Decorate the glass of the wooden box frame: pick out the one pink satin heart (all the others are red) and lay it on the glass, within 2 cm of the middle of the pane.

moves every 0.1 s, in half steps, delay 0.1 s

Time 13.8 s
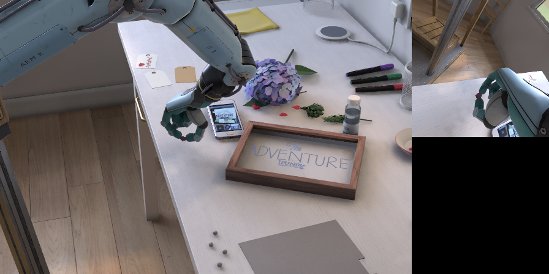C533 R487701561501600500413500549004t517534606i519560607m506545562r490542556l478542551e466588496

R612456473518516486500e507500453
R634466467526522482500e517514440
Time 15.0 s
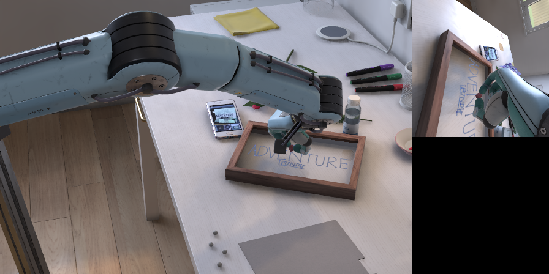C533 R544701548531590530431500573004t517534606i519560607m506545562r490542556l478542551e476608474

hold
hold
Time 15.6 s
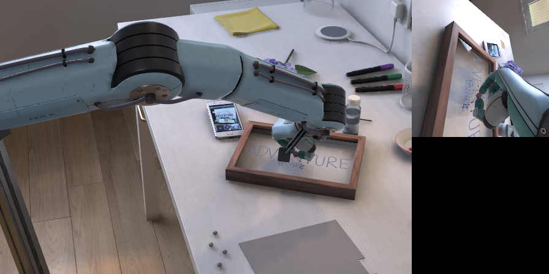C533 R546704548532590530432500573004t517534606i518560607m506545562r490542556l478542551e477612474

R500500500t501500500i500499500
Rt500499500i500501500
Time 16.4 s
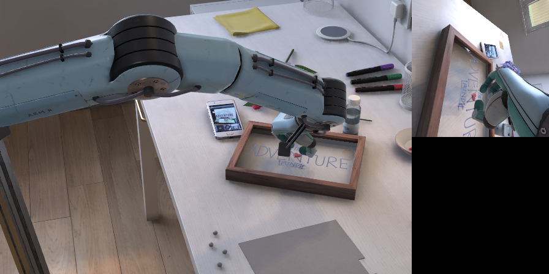C533 R546699548532590530432500573010t517529606i518564607m506544565r490542558l478541552e476609475

R472404474t498490502i498512500m500500506r500499505l500499503
R469408472t498492500m500500505r500499505l500500503
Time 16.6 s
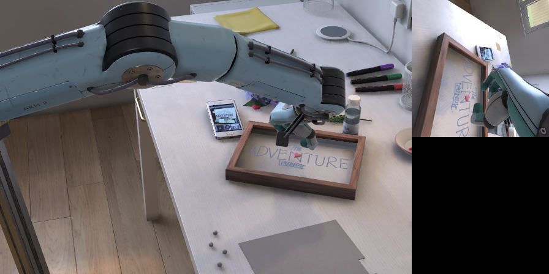C533 R544693546532590530432500573021t517523607i517572607m506544569r490540561l478540556e475604473

R470418473t499495500m500499504l500500502
R477444481t501498499
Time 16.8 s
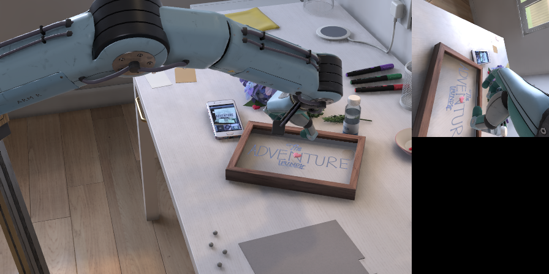C533 R542686544532590530432500573028t515518607i516577607m506544572r490540564l478540557e472598471

R486468489t501499500r500500502
Rl501500501
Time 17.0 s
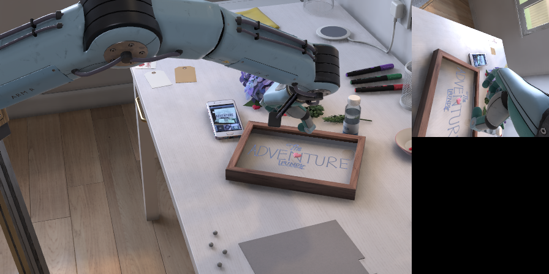C533 R540681543532590530432500573030t516516607i516578607m506543574r490540565l478540558e470593469

hold
hold
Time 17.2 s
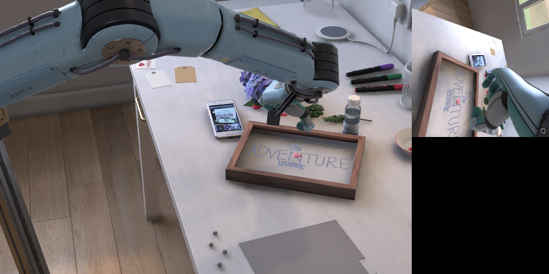C533 R540681542532590530432500573030t516516607i516578607m506543574r490540566l479540559e469592468

Rl500499501
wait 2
R497496500
hold
R500494500
R500496500
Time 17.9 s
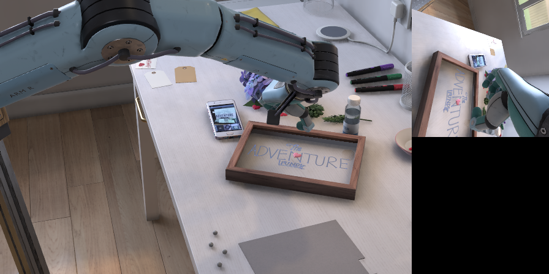C533 R540681542532590530432500573030t516516607i516578607m506543574r490540566l479539560e469592468

hold
hold
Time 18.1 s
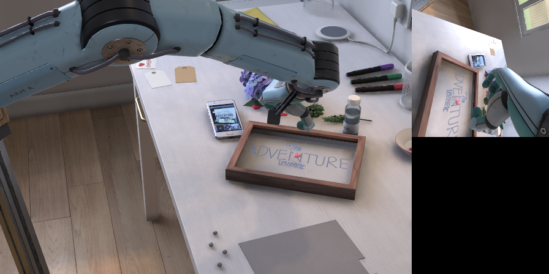C533 R540680542532590530432500573030t516516607i516578607m506543574r490540566l479539560e469592468

hold
hold
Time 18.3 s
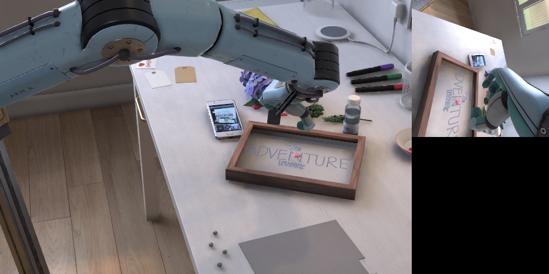C533 R540680542532590530432500573030t516516607i516578607m506543574r490540566l479539560e469592468

hold
hold
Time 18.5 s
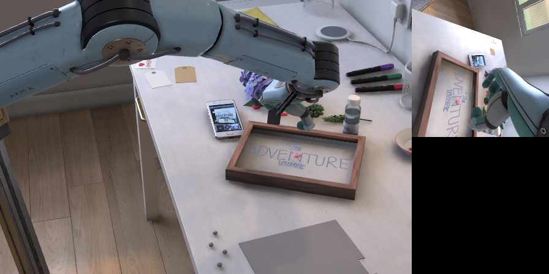C533 R540680542532590530432500573030t516516607i516578607m506543574r490540566l479539560e469592468

hold
hold
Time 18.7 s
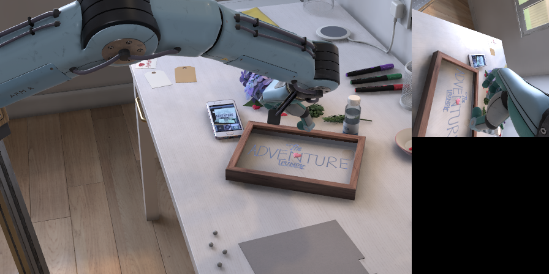C533 R540680542532590530432500573030t516516607i516578607m506543574r490540566l479539560e469592468

done
